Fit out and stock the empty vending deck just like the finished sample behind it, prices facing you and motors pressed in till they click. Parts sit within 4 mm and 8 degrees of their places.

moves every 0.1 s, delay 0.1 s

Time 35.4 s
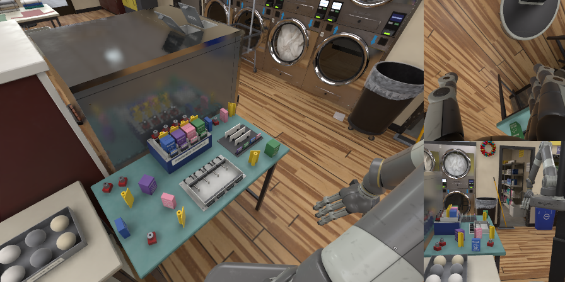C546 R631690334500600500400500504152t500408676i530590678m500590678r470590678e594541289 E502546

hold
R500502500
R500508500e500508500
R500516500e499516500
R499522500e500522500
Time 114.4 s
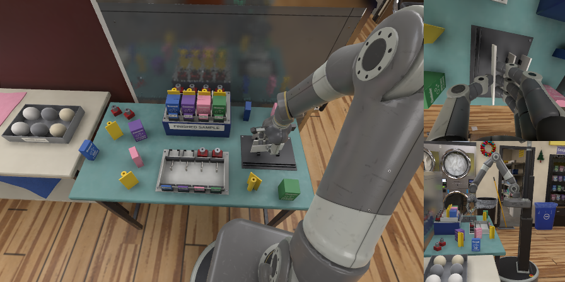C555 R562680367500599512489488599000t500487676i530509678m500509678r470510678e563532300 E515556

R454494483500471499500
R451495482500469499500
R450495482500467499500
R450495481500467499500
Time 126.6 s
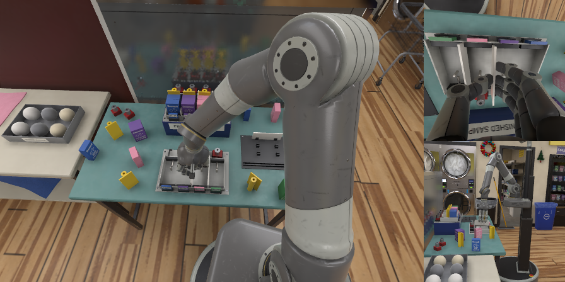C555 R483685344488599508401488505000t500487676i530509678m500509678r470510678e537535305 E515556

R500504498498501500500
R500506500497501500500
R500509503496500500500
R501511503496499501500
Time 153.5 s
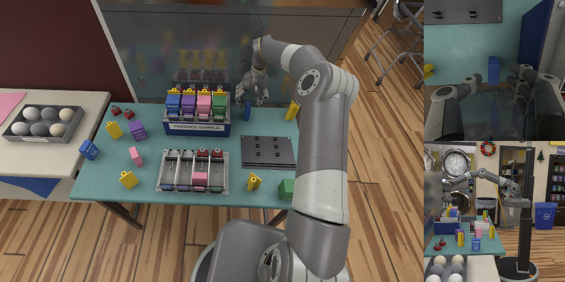C555 R549677429495600501401495513052t500461676i530536678m500536678r470536678e566575336 E515556

R500511500t500512500i500488500m500489500r500488500
R500512500500501500500t500505499i500498500m500497499r500498500
R500511500t500503500i500498500m500496500r500498500
R500507500t500504499i500499500m500497499r500499500
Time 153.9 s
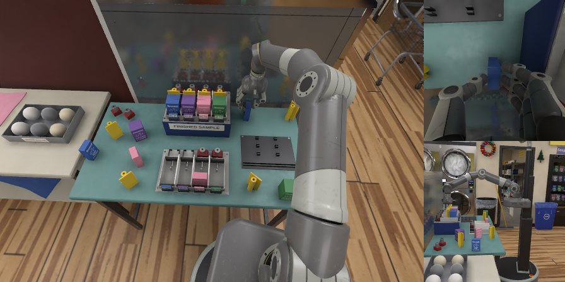C555 R548682429495600501401495514026t500474676i530523678m500523678r470524678e567577337 E515556

Rt500509498i500495499m500494499r500495499
R500501500t500515495i500492498m500491497r500492498
Rt500516494m500490497r500492497
Ri500492498r500492498
hold
R500499500t500514495
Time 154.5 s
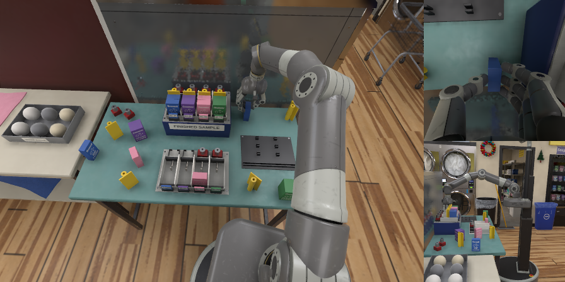C555 R548683429495600501401495514022t500476676i530522678m500522678r470522678e567578337 E515556

R500492500i500493498
R499484499
R498478494500501500500
R495475488500504500500t500513496
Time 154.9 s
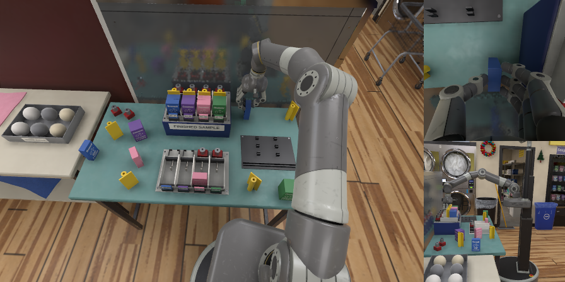C556 R548679428495600501401495514022t500476676i530522678m500522678r470522678e566576336 E515556

R491473480500507500500r500493498e505470484
R488470473500509500500e504464479
R485468467500511501500e499459474
R482467463499512501500e495458471
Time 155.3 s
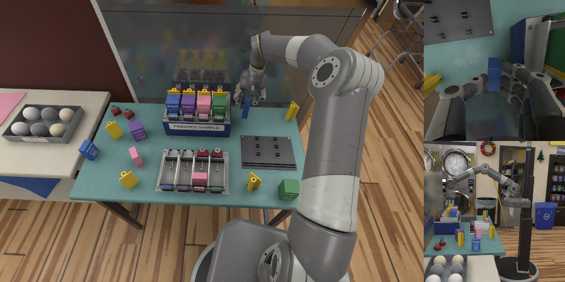C556 R544667419495600503403494525022t500476676i530522678m500522678r470522678e568563329 E515556

R479468462499513500500t500512496i500494498m500492498r500494498e493460470
R478470462499514500500e490463469
R475475460499515501500
R472482458499515501500
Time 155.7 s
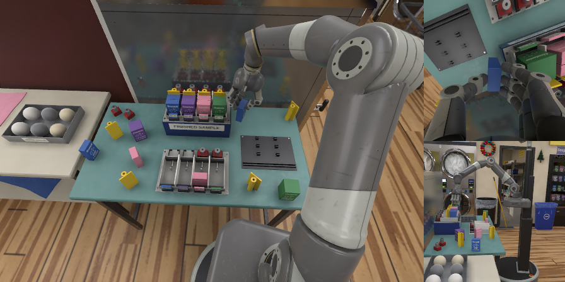C555 R535653402495600504411494545022t500476676i530522678m500522678r470522678e565545315 E515556

R470490457499516500500
R468498458499517500500
R467503459499517501500
R466505460499517501500
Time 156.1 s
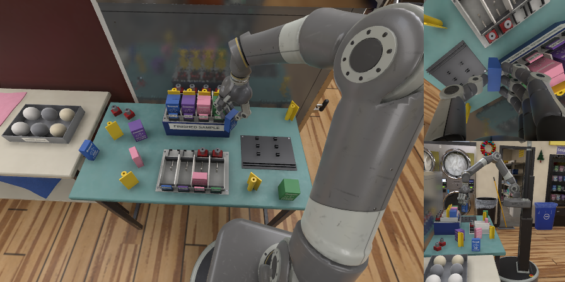C555 R521650383496600505425493566022t500476676i530522678m500522678r470522678e558532302 E515556

R464506461500517500500
R462507463500516500500
R461508464500516501500
R461508465500517501500
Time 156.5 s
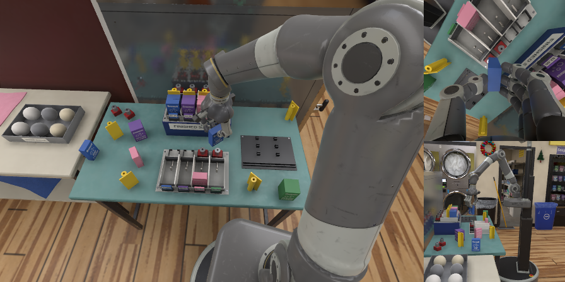C555 R505653366497600507444493583022t500476676i530522678m500522678r470522678e549527293 E515556

R460507467500517500500
R458507468500517500500
R456507470500517501500
R456507471500516501500
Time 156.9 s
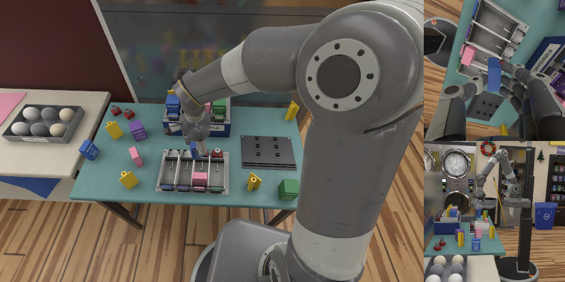C555 R487657352499600508468492594022t500476676i530522678m500522678r470522678e540525289 E515556

R456507473500516501500
R456508476500516501500
R460508479500514500500
R465508482500512500500
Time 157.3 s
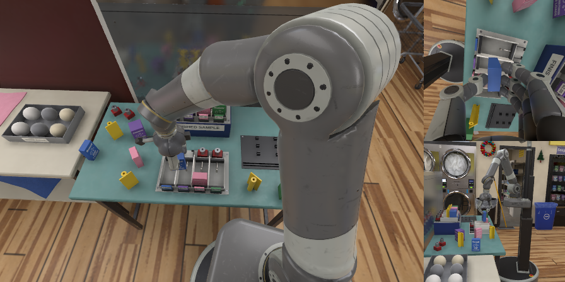C555 R467660340500600508492492599022t500476676i530522678m500522678r470522678e529527289 E515556

R473509486500509501500
R481510491500506501500
R491512496
R497512499
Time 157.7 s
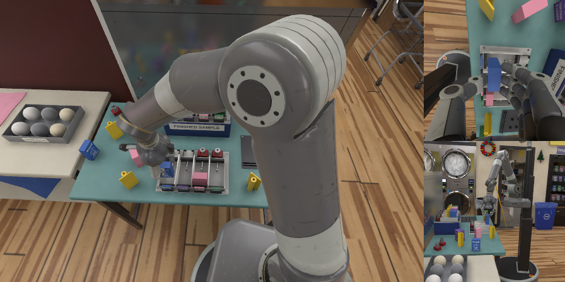C555 R457664335501600508504492600022t500476676i530522678m500522678r470522678e520530291 E515556

R500508500
hold
hold
R500500500
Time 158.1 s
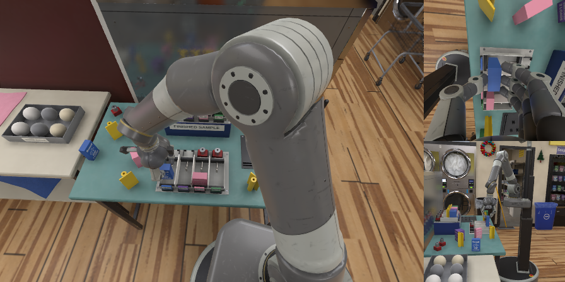C555 R456668335501600508504492600022t500476676i530522678m500522678r470522678e519532292 E515556

hold
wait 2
R501502499499501500500
R502505498498502500500
R501508499
